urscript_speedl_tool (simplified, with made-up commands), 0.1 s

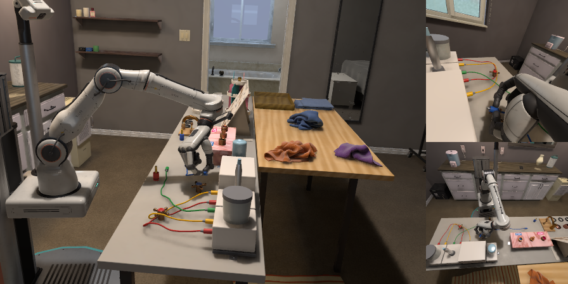R -18 600 1288, 24 93 -27, -77 1 -64, 0, tips 24 49 155, 33 76 157, 9 64 89, -14 60 80, -31 59 72. Base. Camera 672, 1 34 94, 100 -4 0

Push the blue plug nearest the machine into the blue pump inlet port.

speedl(in_tool([0.049, 0.045, 0.027, 0.24, 0.01, -0.62]), a=5)
rq_move(255)
set_thumb([0.000, 0.000, 0.000])
set_index([0.000, 0.000, 0.000])
set_middle([0.000, 0.000, 0.000])
set_ring([0.000, 0.000, 0.000])
set_little([0.000, 0.000, 0.000])
set_base([0.000, 0.000, 0.00])
